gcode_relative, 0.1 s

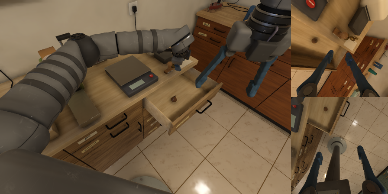R 392 -138 1153, 0 0 -100, 0 -100 0, 124. L 708 -24 981, 56 -12 -82, 81 -13 57, 44. Camera 94 18 1421, 61 15 -78, 24 -97 0

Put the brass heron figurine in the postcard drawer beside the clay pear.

T2 G91 G1 X8.1 Y3.3 Z2.9 A-4.2 B0.6 C5.1 S44.2
